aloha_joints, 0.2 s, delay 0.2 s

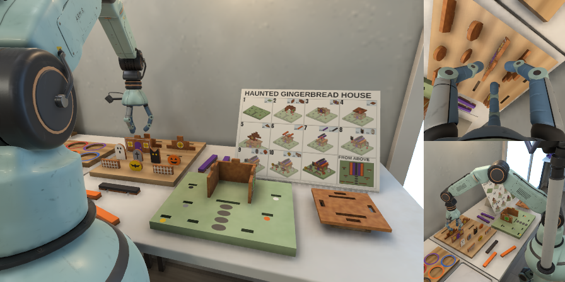R joints -20 43 77 -1 59 20, 525 208 118, -10 -1 -99, 99 2 -10, 44, tips 0 -30 146, 26 14 146, -26 15 146. Torso joints 284. Base. Camera -217 -312 373, 90 26 -34, 27 -96 -2
[-0.355, 0.749, 1.339, -0.018, 1.031, 0.347, 0.31, 0.000, -0.030, 0.146, 0.026, 0.014, 0.146, -0.026, 0.015, 0.146, 0.284, 0.000, 0.000, 0.000]

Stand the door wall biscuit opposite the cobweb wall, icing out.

[-0.353, 0.773, 1.346, -0.017, 1.000, 0.348, 0.15, 0.000, -0.018, 0.146, 0.015, 0.009, 0.146, -0.016, 0.009, 0.146, 0.284, 0.000, 0.000, 0.000]
